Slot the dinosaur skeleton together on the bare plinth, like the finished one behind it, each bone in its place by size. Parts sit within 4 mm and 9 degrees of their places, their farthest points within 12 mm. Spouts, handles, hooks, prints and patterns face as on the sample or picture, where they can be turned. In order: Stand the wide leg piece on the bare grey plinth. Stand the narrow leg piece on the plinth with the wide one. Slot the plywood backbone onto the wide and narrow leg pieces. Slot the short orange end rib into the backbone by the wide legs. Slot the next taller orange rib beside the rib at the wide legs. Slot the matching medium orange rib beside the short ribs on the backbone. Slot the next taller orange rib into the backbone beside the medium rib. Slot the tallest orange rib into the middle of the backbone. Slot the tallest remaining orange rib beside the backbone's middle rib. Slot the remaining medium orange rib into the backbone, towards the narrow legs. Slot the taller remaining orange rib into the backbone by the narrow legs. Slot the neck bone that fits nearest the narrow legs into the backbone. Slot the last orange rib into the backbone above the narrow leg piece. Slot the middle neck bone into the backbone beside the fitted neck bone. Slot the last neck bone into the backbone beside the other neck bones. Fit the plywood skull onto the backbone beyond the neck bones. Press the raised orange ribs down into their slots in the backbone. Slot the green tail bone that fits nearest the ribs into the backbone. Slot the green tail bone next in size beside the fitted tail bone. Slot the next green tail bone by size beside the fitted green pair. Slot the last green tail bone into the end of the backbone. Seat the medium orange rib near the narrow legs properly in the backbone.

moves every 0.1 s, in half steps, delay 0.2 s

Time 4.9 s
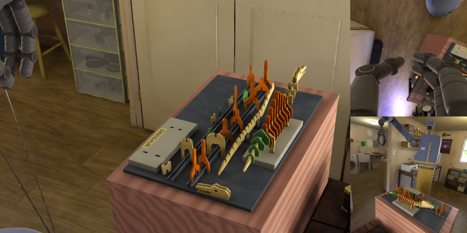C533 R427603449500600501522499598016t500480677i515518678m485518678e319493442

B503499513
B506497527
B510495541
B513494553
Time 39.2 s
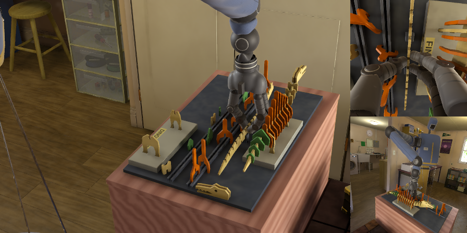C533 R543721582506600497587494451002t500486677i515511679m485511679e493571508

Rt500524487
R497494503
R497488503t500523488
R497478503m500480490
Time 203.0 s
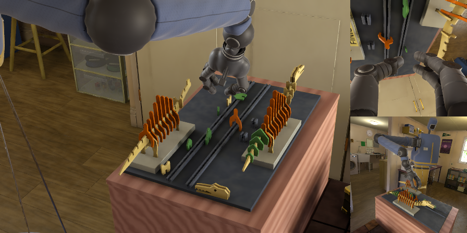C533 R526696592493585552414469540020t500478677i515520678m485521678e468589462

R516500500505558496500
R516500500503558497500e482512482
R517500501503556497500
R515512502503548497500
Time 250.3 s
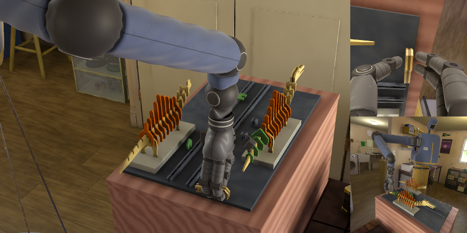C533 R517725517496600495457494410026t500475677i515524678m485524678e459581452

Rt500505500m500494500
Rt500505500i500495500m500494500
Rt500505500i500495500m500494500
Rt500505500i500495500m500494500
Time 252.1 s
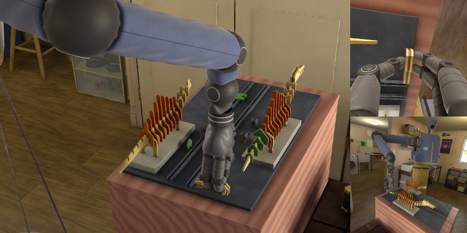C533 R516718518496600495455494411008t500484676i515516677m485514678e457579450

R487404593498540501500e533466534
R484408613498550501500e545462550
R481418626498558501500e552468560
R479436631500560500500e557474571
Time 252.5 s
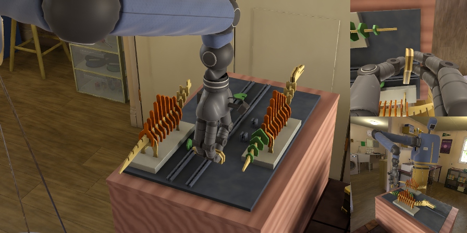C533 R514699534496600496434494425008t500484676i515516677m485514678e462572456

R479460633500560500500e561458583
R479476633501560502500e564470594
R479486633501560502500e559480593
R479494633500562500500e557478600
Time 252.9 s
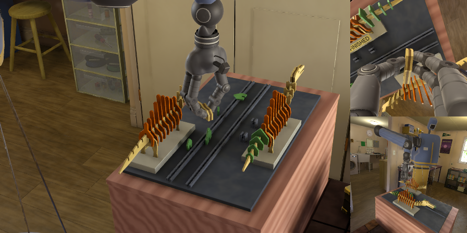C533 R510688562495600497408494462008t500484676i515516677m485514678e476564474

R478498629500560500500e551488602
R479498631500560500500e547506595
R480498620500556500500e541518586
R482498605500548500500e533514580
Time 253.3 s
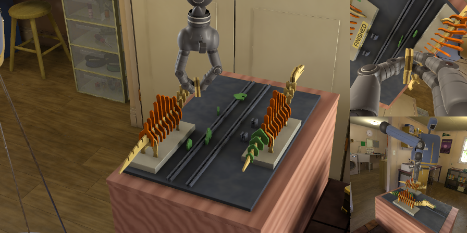C533 R505687591494600498400494507008t500484676i515516677m485514678e488561498

R485502581500538500500
R488504560502528499500
R493508533502516499500
R496512514
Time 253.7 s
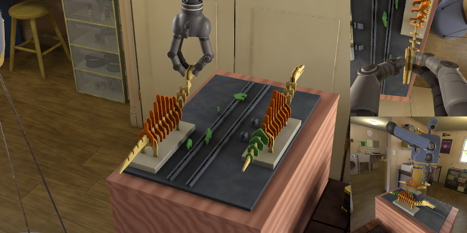C533 R502688612493600499408494540008t500484676i515516677m485514678e493563513

R497508505500502500500
hold
hold
hold
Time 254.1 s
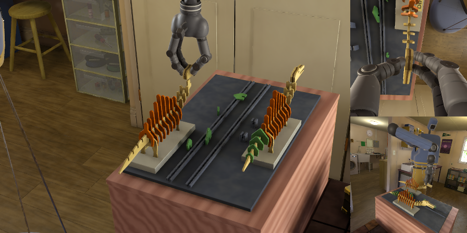C533 R502690615493600500411494545008t500484676i515516677m485514678e494565515

R498502501
R500508500498498499500
R498510501
R499508502
R498504501
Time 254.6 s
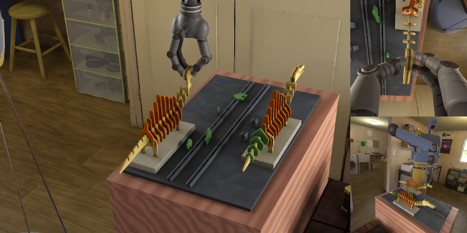C533 R502691615494600499410495544008t500484676i515516677m485514678e495566516

hold
hold
hold
R498498501501502502500
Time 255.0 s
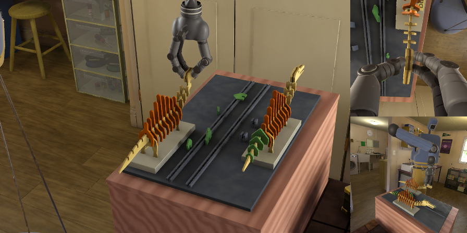C533 R502692615494600499410495544008t500484676i515516677m485514678e495566516

R498502501
R498508501
hold
hold
R496500501
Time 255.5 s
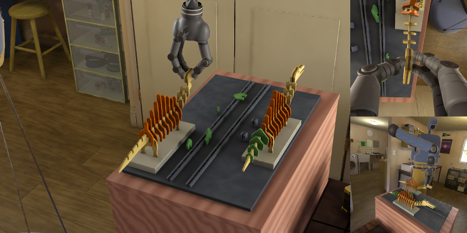C533 R502694614493600499411494545008t500484676i515516677m485514678e495567516

hold
hold
R499500502496500501500
R499502504495500504500
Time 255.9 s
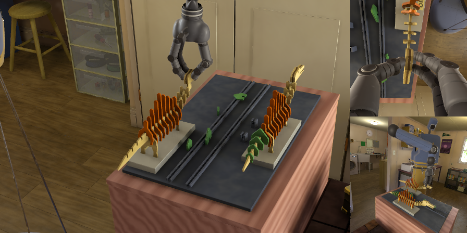C533 R502694614493600499411494545008t500484676i515516677m485514678e495568516

hold
R499498502498500501500
hold
hold
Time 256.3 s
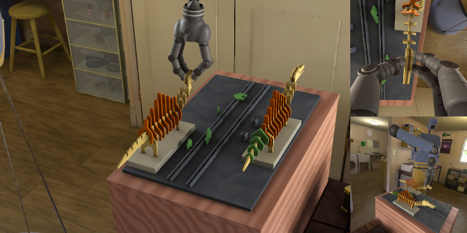C533 R502694615491600497411493545008t500484676i515516677m485514678e496568518

R496494499502500499500
R495492497503500497500
R495492497505500496500
hold
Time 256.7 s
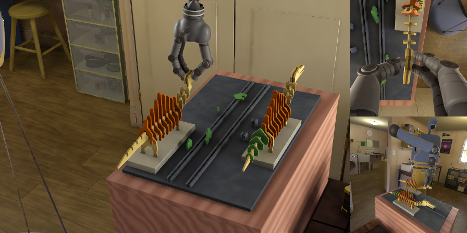C533 R502694614491600497411494545008t500484676i515516677m485514678e495567517

R498494501502500499500
hold
hold
hold
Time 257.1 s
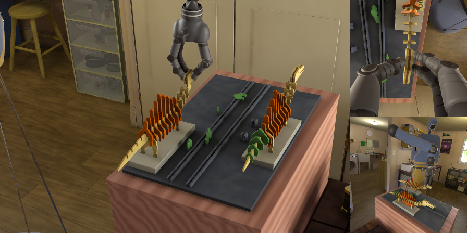C533 R502694614493600500411494545008t500484676i515516677m485514678e494568514

R497496503
R499496504
hold
R499496504
hold
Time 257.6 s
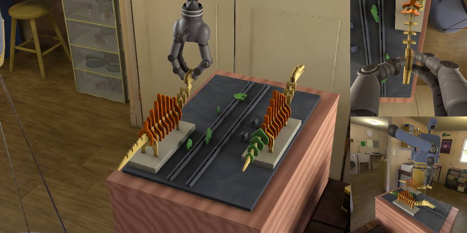C533 R502694614493600500411494545008t500484676i515516677m485514678e495568515

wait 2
R499496504
hold
R499496504
R499496504
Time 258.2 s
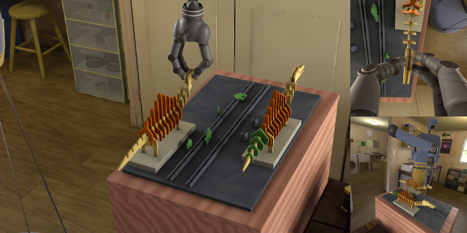C533 R503694615493600500411494545008t500484676i515516677m485514678e495568515

hold
hold
hold
Rt500512495i500490496m500490496
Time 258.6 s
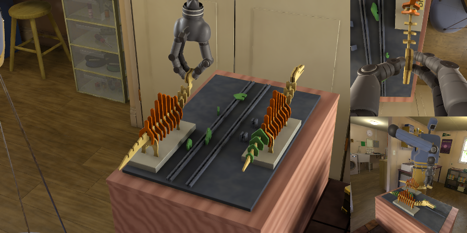C533 R503693615493600500411494545008t500484676i515516677m485514678e495568515

Rt500499500i500499500m500499500
Rt500499500i500501500m500501500
Rt500498500i500503500m500503500
Rt500497500i500504500m500504500
hold
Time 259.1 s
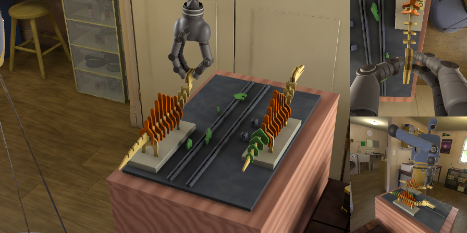C533 R503693615493600500411494545014t500481676i515518678m485517678e495568515

Rm500504500
Rt500499500
Rt500499500
Rt500499500i500501500
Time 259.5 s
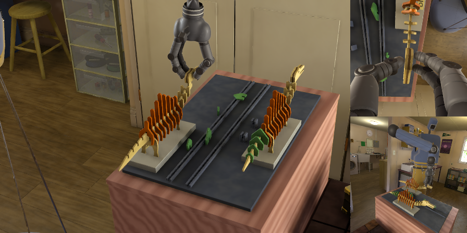C533 R503693615493600500411494545020t500479676i515520678m485521678e495568515

Rt500499500
hold
R497492503
R496486501e499490496
R496474499500494500500
R493460496500488500500
R492456492500480500500t500491500i500508500m500508500
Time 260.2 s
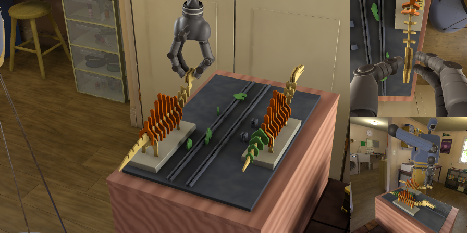C533 R503691615493600500410494544021t500478676i515521678m485521678e494565515

R488460487501468502500t500483500i500517500m500517500
R484474482501458504500t500477500i500523500m500523500
R481488478501450502500t500475500i500526500m500526500e492482488
R481496476501446502500t500474500i500527500m500527500e493484490
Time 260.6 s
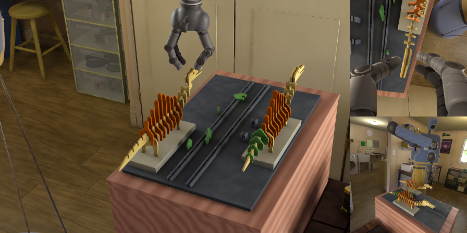C533 R501683612492600499404492525044t500465677i515532678m485532678e493560512

R480496474501444504500t500473500i500527500m500527500e493486490
R478496475499444504500t500475500i500524500m500527499
R478498473499444502500t500477500i500525499m500525499
R481498476499444502500t500486500m500517499
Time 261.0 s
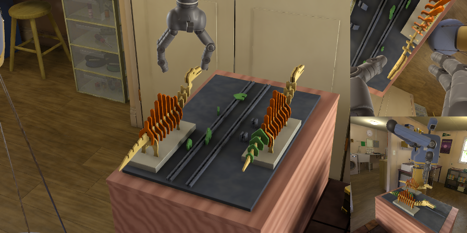C533 R497683606491600497402490484111t500432677i515566679m485566679e491556510

R479498477499444504500t500492500i500510499
R479498477499446504500t500494499e496486499
R481498476499446502500
R481496478498452501500t500499499
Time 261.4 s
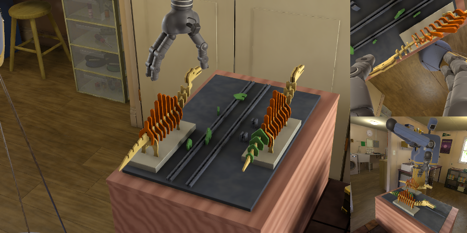C533 R493683600490599492418488445151t500413677i515587678m485587678e490553509

R482498482496462501500t500501500
R487498489498472501500
R492498494498482501500
R495496497498492501500
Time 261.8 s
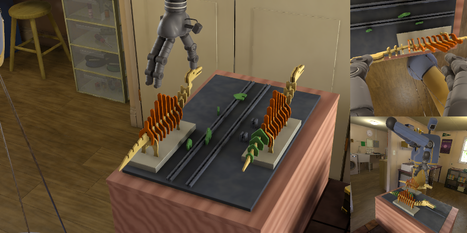C533 R490683596493599488441486420152t500411676i515588678m485588678e490551508

hold
R498498501500500500500
hold
hold
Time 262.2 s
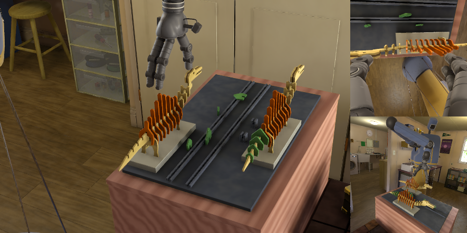C533 R489683595493599487446486417152t500411676i515588678m485588678e490550508

hold
R496504501504500499500
R494512500507500496500t500501500i500499500m500499500
R493512498509500495500t500504501i500496501m500496501
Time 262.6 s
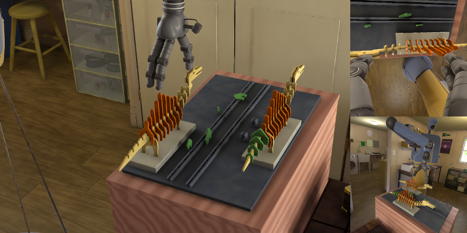C533 R490683595493599488446486417152t500411676i515588678m485588678e489551507

R495508497507500496500t500506502i500495502m500495502
R495504497505500496500t500503501i500497501m500498501
R496506499t500500501i500500501m500501500
R498508501500500500500t500496499i500501500m500503499
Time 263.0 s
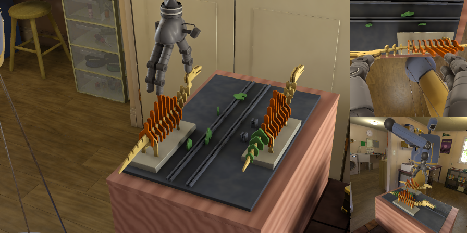C533 R489686594496600493446492416148t500414677i515586678m485584679e488553502

R499510502499500502500t500498499i500498501
R499510504497502503500i500496501m500501499
R502510506495502504500i500494502
R502512506495500504500i500493502
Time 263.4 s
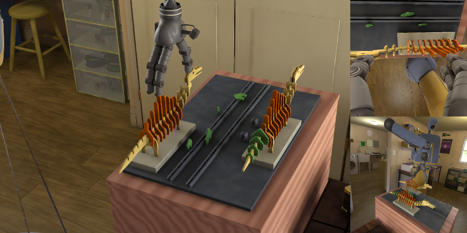C533 R489686594495600493446491416152t500411676i515590677m485586678e489554504

R499512504495500504500t500503501i500491503
R496512501i500490503
R496512499498500501500t500504501i500489503
Rt500505502i500489504
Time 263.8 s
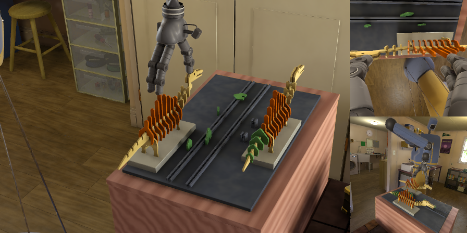C533 R490687595493599489446487417152t500410676i515591676m485586678e490554508

Rt500506502i500488504
hold
Rt500507502i500488504
R493514498502500499500i500488504e499508490
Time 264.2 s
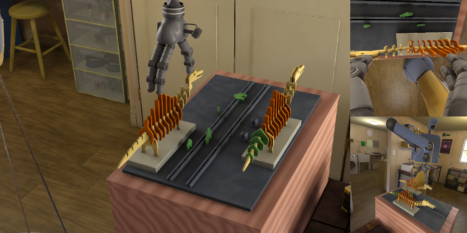C533 R490687595494599488446487417152t500410675i515589676m485586678e490553508

R493516496504500499500t500507503i500488505e496508487
Rt500507503i500487505e497514480
R494518493504500501500t500507503
R494520493i500485505
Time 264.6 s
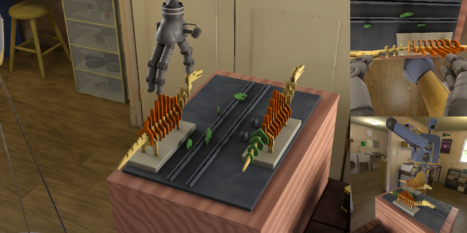C533 R489686595495599489446488417152t500411676i515589676m485586678e490552508

R492520494504502499500t500508502
Rt500508503i500484506
R495522497502500501500
Rt500509503i500483506
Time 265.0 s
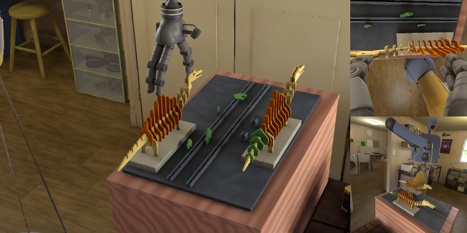C533 R489686594496599491445490417152t500412676i515588677m485586678e489553506

Ri500482506
Rt500508502i500486504m500498500
R493522496t500505502i500493503m500497501
R492522494t500510503i500490503m500493502
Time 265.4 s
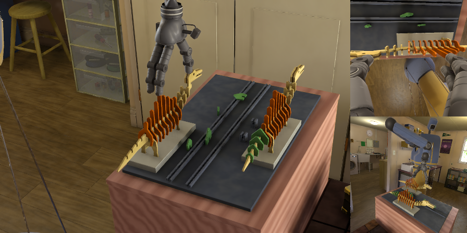C533 R489686594495599490446490417152t500412676i515588677m485586678e489553506

R492522494t500516504i500486504m500489503
Rt500517504i500483505
hold
Rt500514504i500485505m500498500
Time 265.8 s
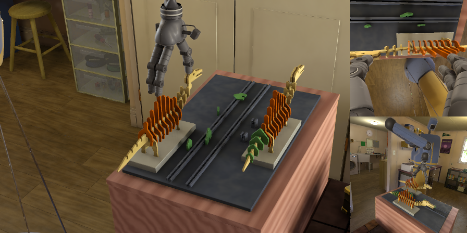C533 R489686594496600491446490417148t500413676i515590676m485577680e489553505

Rt500500499i500493502m500509497
Rt500497499i500492502m500510497
Rt500496499i500491503
Ri500487505
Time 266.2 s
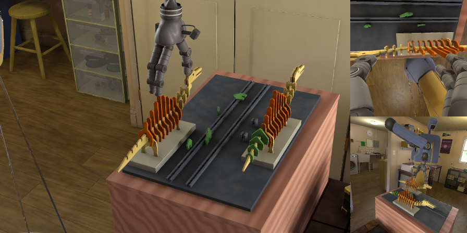C533 R489687593495599491446490417145t500417677i515591675m485578680e489553505

Ri500485505
Ri500484506
Rt500503501i500482506
Ri500481507
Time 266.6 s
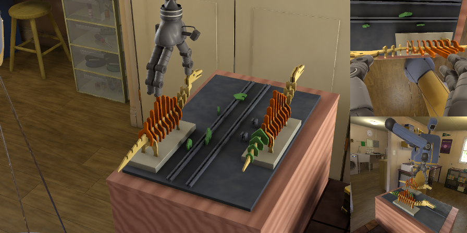C533 R489687593495599490446489417152t500412676i515591675m485583678e489553505

Rt500505502i500480507
Rt500506502i500479507
R496518499t500504502i500489504m500499500
R495520497t500510504i500489504m500494502
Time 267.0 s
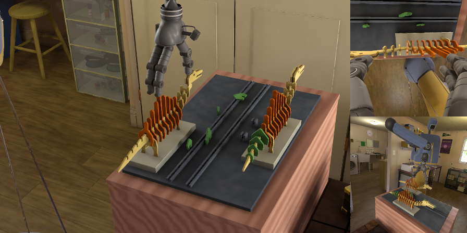C533 R489687593495599490446489417152t500411675i515589676m485583678e489553506

R495522495t500517505i500484505m500488503
R493522496502502499500t500525505i500477506m500484503
R493524496t500524505
Rt500518503i500477506m500493501
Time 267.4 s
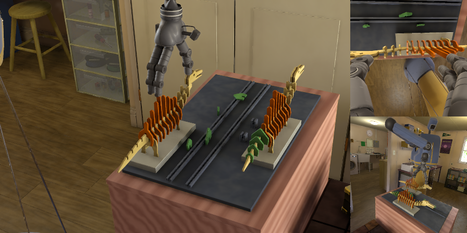C533 R489687593495599490445489417143t500416678i515590676m485575680e489553505

Rt500492497i500493502m500513497
Rt500489496
Rt500488496i500492503
Rt500490497i500488504
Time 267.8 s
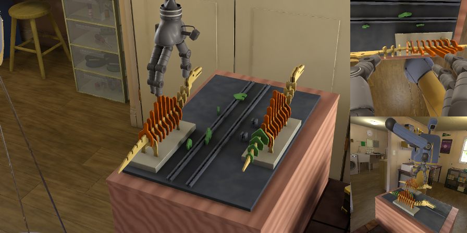C533 R488687593495599489445488417134t500424678i515588675m485573680e489554505

Rt500490497i500486505
Ri500493503
R497508503t500495499i500492503
Ri500491503
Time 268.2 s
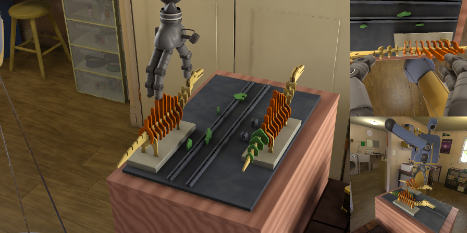C533 R488689592495599490445489417144t500416675i515585677m485580678e489555505

R496504499508500498500t500496500
R495502497511500495500i500490503
R493498496511500495500t500499500i500489503
R493492496511500495500t500504501
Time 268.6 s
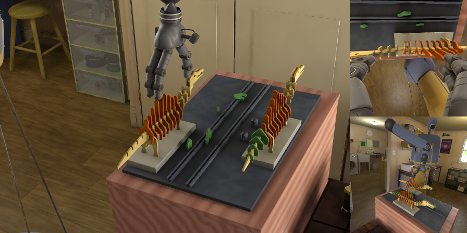C533 R488689592495600492445491417147t500413675i515584677m485580678e488555502

R496486499507500496500t500505501i500490502
R496480501502500499500i500492502
R497474503497500503500i500496501
R499472504493500504500i500499500
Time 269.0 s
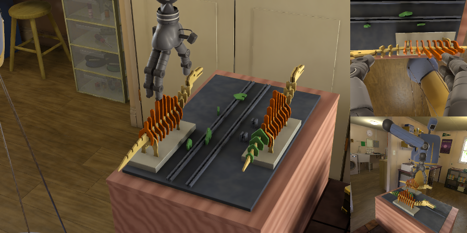C533 R488687591498600496445496417139t500416676i515575679m485580678e486554497

R499482504494500502500i500505499
Ri500507498
hold
Ri500504499
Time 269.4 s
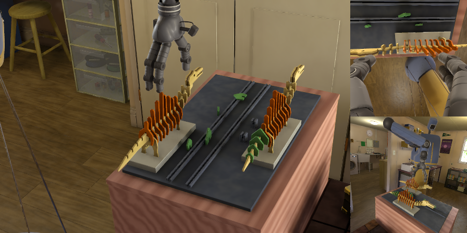C533 R488683592496600493445491417138t500417676i515576679m485580678e487551500

R497498503498500501500
R503500512496500501500
R510502520495500504500
R508506521493500504500e515498539
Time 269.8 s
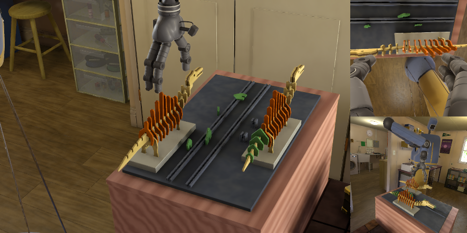C533 R488683592495600492445491417141t500417676i515581678m485580678e488551502

R504508515494500502500
R500510508496500501500
R498512501
R498510499
